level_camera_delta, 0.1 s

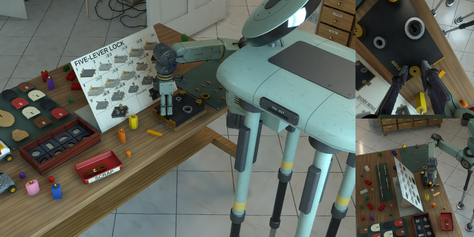R -50 1094 1433, 0 100 0, 13 0 -99, 31. Base. Camera 1960, 0 63 78, 100 0 0

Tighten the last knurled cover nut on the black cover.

R500500500500500500500 B500500500
